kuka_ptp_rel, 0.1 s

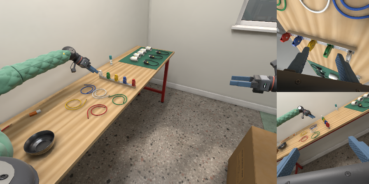R joints 51 36 -38 94 -64 59 -38, 860 -89 1065, 10 97 -20, 96 -15 -24, 110. L joints 58 76 -58 71 -64 62 151, 822 770 927, 50 -43 -76, 32 90 -30, 60. Torso joints 630. Camera 141 45 1406, 72 38 -58, 46 -89 0

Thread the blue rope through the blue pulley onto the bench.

L: PTP_REL {A1 1.31, A2 -0.93, A3 -0.68, A4 -0.95, A5 -2.87, A6 3.09, A7 -1.67}
